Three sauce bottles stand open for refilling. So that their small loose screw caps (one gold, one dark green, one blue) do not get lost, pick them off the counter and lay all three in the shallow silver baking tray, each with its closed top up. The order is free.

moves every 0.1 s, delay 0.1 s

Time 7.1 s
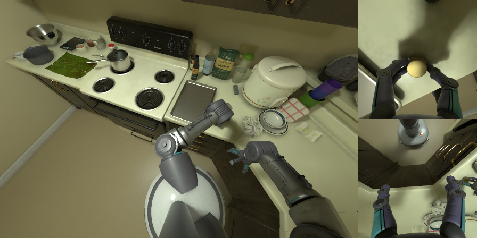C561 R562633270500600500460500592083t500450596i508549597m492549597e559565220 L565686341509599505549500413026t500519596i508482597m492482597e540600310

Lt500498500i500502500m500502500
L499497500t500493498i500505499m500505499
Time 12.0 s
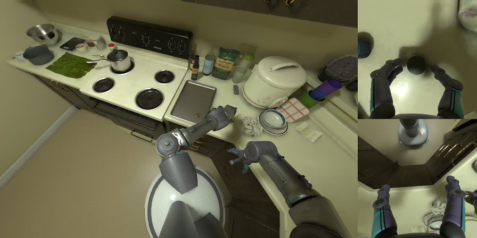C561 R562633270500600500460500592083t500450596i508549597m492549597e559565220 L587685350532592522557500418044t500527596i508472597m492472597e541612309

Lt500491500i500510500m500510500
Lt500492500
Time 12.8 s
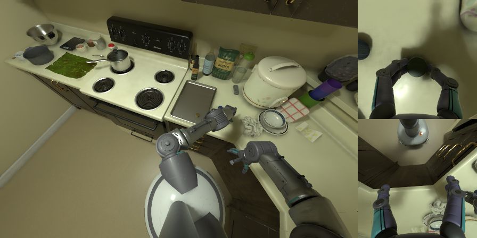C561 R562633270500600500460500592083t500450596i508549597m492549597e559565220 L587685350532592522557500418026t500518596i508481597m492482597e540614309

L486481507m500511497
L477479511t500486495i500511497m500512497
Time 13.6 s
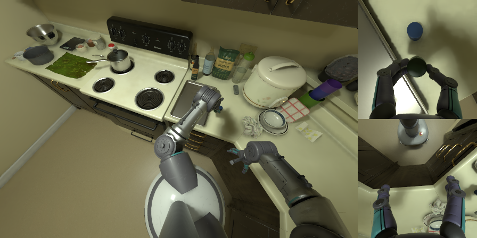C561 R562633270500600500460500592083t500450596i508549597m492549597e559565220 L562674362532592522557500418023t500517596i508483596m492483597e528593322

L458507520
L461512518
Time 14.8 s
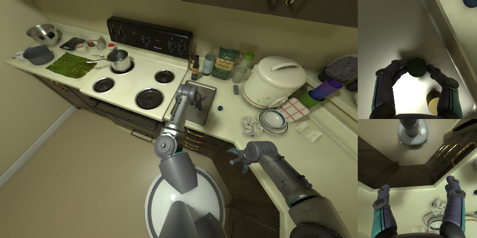C561 R562633270500600500460500592083t500450596i508549597m492549597e559565220 L540685373532592522557500418028t500520596i508481597m492481597e509601334

Lt500507500i500494500m500494500
L500499500t500510500i500491500m500491500
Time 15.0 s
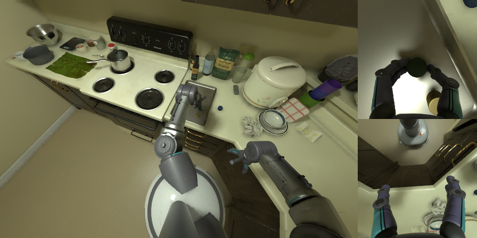C561 R562633270500600500460500592083t500450596i508549597m492549597e559565220 L540685373532592522557500418032t500522596i508478597m492479597e509601334

L500495500t500509500i500491500m500491500
L501490499
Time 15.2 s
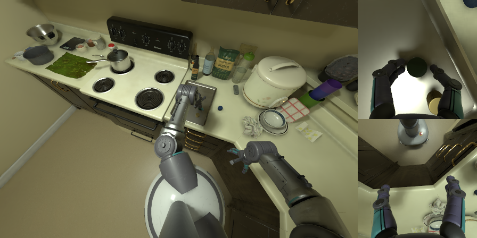C561 R562633270500600500460500592083t500450596i508549597m492549597e559565220 L540684373532592522557500418041t500527596i508474597m492475597e509601334

L505481498501499499500
L511474498502499498500
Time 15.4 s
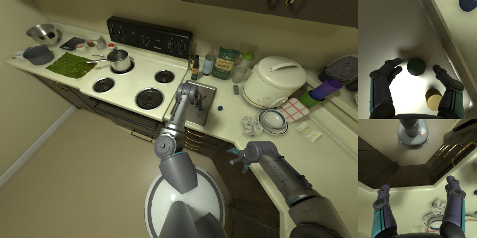C561 R562633270500600500460500592083t500450596i508549597m492549597e559565220 L540682373532592522557500418049t500530596i508471597m492471597e509599334

L524472496503498496500
L537476494504496495500
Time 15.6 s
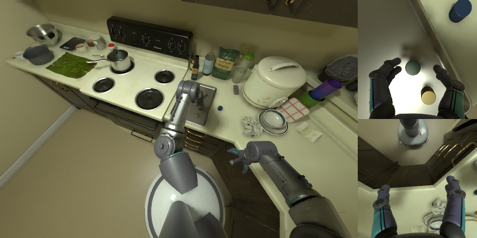C561 R562633270500600500460500592083t500450596i508549597m492549597e559565220 L545674372535590525559500419050t500531596i508470597m492470597e511592332

L545486493505496494500
L547497493505496494500
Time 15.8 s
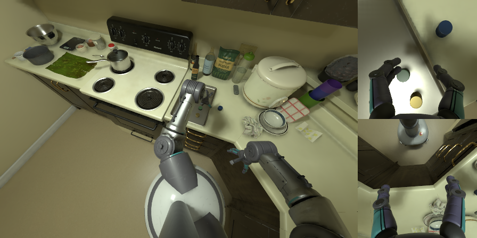C561 R562633270500600500460500592083t500450596i508549597m492549597e559565220 L552671371537589529561500421050t500531596i508470597m492470597e514591330

L542505494504496494500
L534509495503497495500
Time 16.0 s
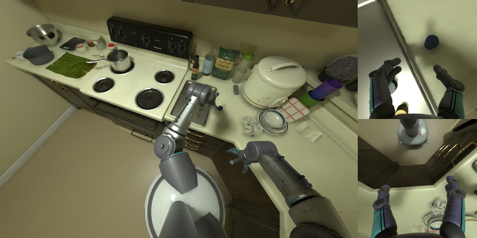C561 R562633270500600500460500592083t500450596i508549597m492549597e559565220 L564672370540585533564500423050t500531596i508470597m492470597e522594326

L524509496503498496500
L515507497502499497500
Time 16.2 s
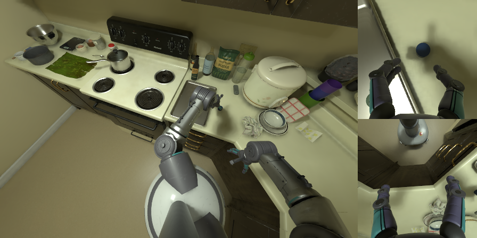C561 R562633270500600500460500592083t500450596i508549597m492549597e559565220 L569673369542584535564500424050t500531596i508470597m492470597e524596325

L507504498
L502501500
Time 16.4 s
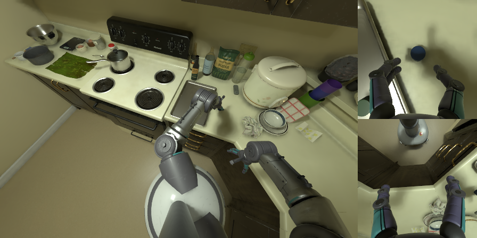C561 R562633270500600500460500592083t500450596i508549597m492549597e559565220 L571675368543583536565500424050t500531596i508470597m492470597e526599325

L500500500
hold
L501502501
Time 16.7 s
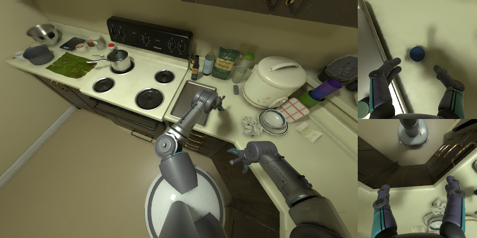C561 R562633270500600500460500592083t500450596i508549597m492549597e559565220 L572675368543583536565500424050t500531596i508470597m492470597e527600324

L505510505
L510518509t500497500i500502500m500502500
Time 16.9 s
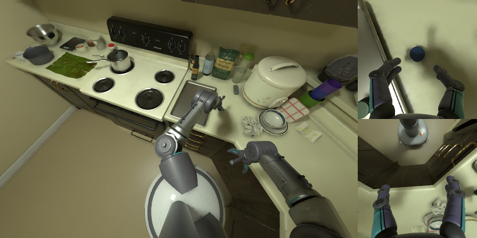C561 R562633270500600500460500592083t500450596i508549597m492549597e559565220 L572675369543583536565499424050t500531596i508470597m492470597e527600324

L511520509t500496500i500503500m500503500
L509517507t500491499i500507500m500507500
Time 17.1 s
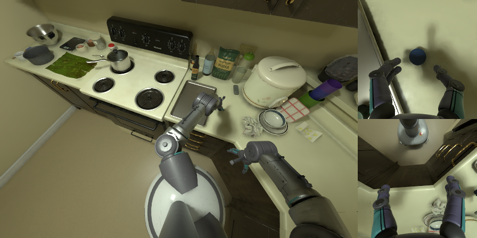C561 R562633270500600500460500592083t500450596i508549597m492549597e559565220 L574679371543583536565500424049t500531596i508470597m492470597e529606323

L507512505t500498500i500503500m500503500
L505508503t500497500i500505500m500505500
